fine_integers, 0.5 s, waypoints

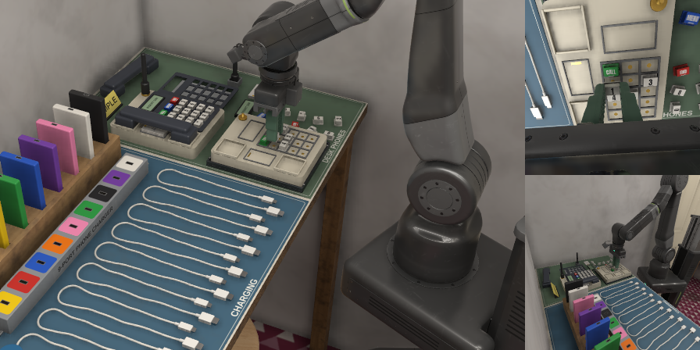R 415 51 67, 0 0 -100, 37 -93 0, 18. Base. Camera -467 1027 1013, 53 -57 -63, -71 -70 3
41544,5149,6688,30843,5908,-34,1823,0,0,0

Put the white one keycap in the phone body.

41544,5087,5498,30838,5929,-37,1518,86,-52,5
